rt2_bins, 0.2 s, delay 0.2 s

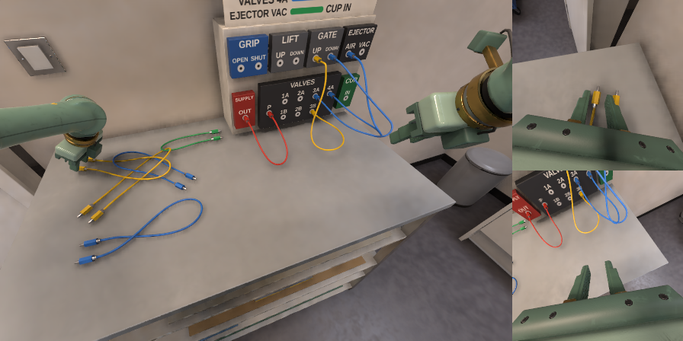R 499 -275 1050, 57 5 -82, 9 -100 0, 28. L 635 520 852, 8 57 -82, 99 -13 0, 28. Base. Head 0 46. Camera 184 0 1287, 69 0 -72, 0 -100 0

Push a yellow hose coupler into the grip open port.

0 128 128 128 128 128 128 191 128 128 125 128 128 128 191 128 128 128 128 128
